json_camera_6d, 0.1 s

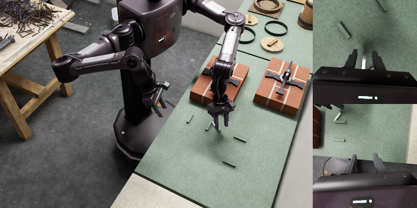R 25 27 1360, 40 69 60, -32 72 -61, 42. L 305 100 1476, 14 87 47, -93 27 -23, 38. Base. Camera 1252, 0 -65 -76
{"right": {"position": [0.025, 0.027, 1.360], "rotation": [0.857, -0.050, -0.513, -0.325, 0.721, -0.612], "gripper": 0.042}, "left": {"position": [0.305, 0.100, 1.476], "rotation": [0.329, 0.404, -0.854, -0.934, 0.269, -0.233], "gripper": 0.038}, "base": [0.000, 0.000, 0.000]}

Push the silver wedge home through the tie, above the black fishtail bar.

{"right": {"position": [0.025, 0.027, 1.360], "rotation": [0.857, -0.050, -0.513, -0.325, 0.721, -0.612], "gripper": 0.042}, "left": {"position": [0.304, 0.108, 1.486], "rotation": [0.329, 0.404, -0.854, -0.934, 0.269, -0.233], "gripper": 0.038}, "base": [0.000, 0.000, 0.000]}
